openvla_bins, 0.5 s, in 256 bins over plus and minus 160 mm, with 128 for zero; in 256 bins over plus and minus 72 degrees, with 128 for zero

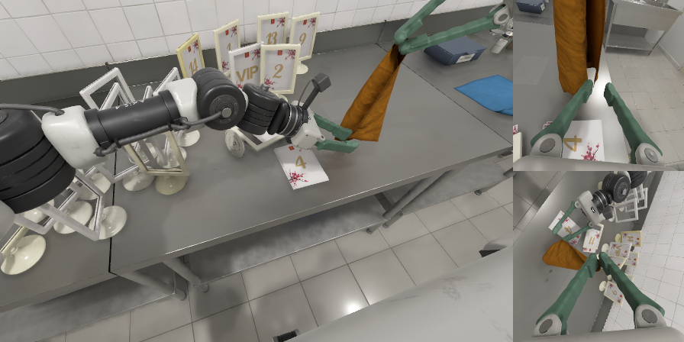R 256 -226 383, -67 25 70, -65 -64 -40, 3. L 216 -73 527, 88 17 45, 14 80 -58, 24. Camera 514, 0 -58 -81

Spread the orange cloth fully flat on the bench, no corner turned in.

128 128 128 128 128 128 11 137 125 137 128 128 128 39
